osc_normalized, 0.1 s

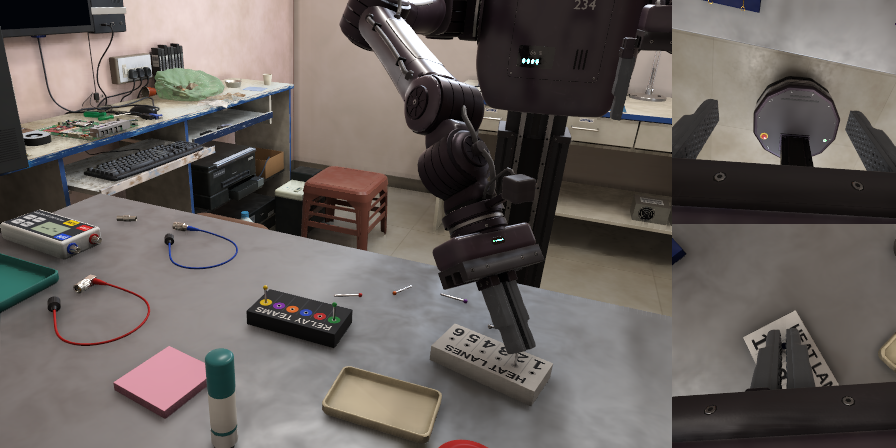R 738 -28 52, 46 46 -76, 71 -70 1, 4. L 513 117 266, 0 0 -100, 0 -100 0, 110. Camera 1259 -81 391, -88 -26 -40, -30 95 3

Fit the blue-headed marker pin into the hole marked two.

[-0.002, 0.001, -0.008, 0.000, 0.000, 0.000, 1.00, 0.000, 0.000, 0.000, 0.000, 0.000, 0.000, -1.00]
